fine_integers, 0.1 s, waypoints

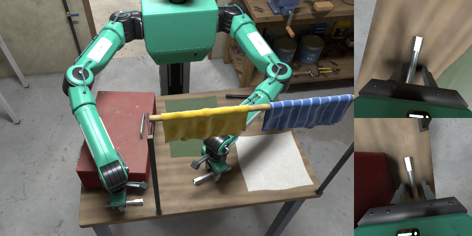R 776 -306 23, -3 0 -100, 100 -5 -3, 44. L 702 44 22, 1 0 -100, -95 -31 -1, 50. Base. Camera 1291 -171 1091, -63 8 -77, 14 99 0
77605,-30641,2325,-22578,-21528,346,4424,70237,4422,2237,-25406,18364,-65,4994,0,0,0

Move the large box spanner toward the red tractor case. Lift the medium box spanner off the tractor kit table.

77666,-30598,2272,-22576,-21524,346,3824,70197,4439,2322,-25407,18363,-65,4394,15,-6,-14
